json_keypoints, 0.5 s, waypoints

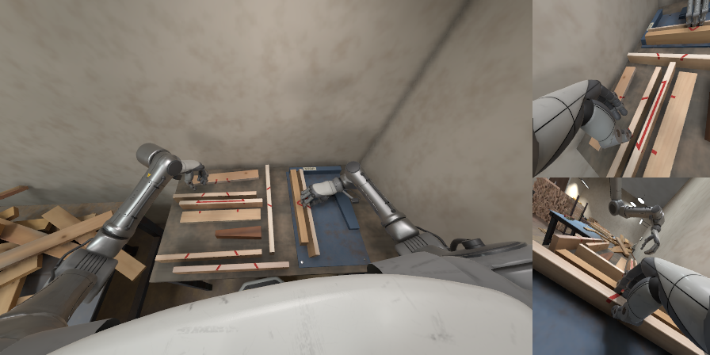R 464 -273 55, -5 42 -91, 8 91 41, 20, tips 15 31 134, 27 67 135, 7 66 134, -12 66 132. L 589 196 163, -20 7 -98, -70 69 19, 27, tips 15 -29 134, 25 -72 135, 7 -73 136, -11 -73 131. Base. Head -10 54. Camera 127 -14 803, 57 -10 -82, -18 -98 0
{"right": {"points": [470.0, -322.8, 163.8, 462.9, -290.6, 46.7, 465.8, -254.5, 63.2], "thumb": [15.3, 30.7, 133.7], "index": [26.9, 67.3, 135.5], "middle": [6.5, 66.0, 134.3], "ring": [-11.6, 65.6, 132.0]}, "left": {"points": [612.8, 188.1, 280.3, 572.7, 212.3, 167.3, 606.0, 179.8, 158.4], "thumb": [15.0, -29.0, 134.3], "index": [25.1, -72.2, 135.2], "middle": [6.5, -72.9, 135.5], "ring": [-11.1, -73.1, 131.3]}, "base": [0.0, 0.0, 0.000], "head": [-0.180, 0.950]}

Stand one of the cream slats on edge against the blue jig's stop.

{"right": {"points": [467.2, -321.6, 166.9, 460.6, -291.1, 48.7, 465.5, -249.1, 68.5], "thumb": [15.4, 28.2, 133.2], "index": [26.8, 70.6, 134.8], "middle": [6.4, 73.3, 135.8], "ring": [-11.6, 68.9, 132.0]}, "left": {"points": [612.7, 188.3, 280.3, 572.4, 212.6, 167.4, 606.0, 179.9, 158.4], "thumb": [15.3, -28.7, 134.4], "index": [25.2, -72.4, 135.3], "middle": [6.5, -73.1, 135.6], "ring": [-11.2, -73.1, 131.3]}, "base": [-0.1, 0.0, 0.000]}
